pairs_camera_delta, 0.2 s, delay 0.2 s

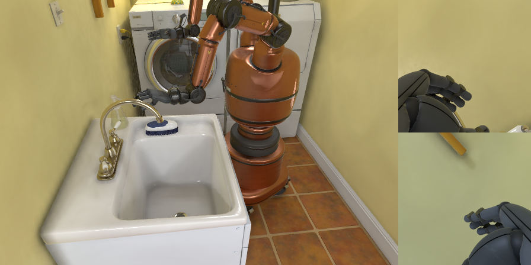R -214 -503 1309, -42 46 -78, -90 -13 41, 81, tips 13 -10 103, 18 89 104, 3 90 105, -11 90 102. L -223 -102 962, -80 55 24, 51 41 75, 38, tips 13 -17 104, 18 -67 105, 4 -68 105, -10 -71 102. Camera 1483, -2 -83 -56

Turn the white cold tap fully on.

R: position x=+0 y=+0 z=+0 | L: position x=-5 y=+5 z=+1 rotation rx=-1.6 ry=+1.2 rz=-0.3 grip=+10 thumb thumb_x=+0 thumb_y=+8 thumb_z=+1 index index_x=+0 index_y=-2 index_z=+0 middle middle_x=+0 middle_y=-1 middle_z=+1 ring ring_x=+0 ring_y=+1 ring_z=+0
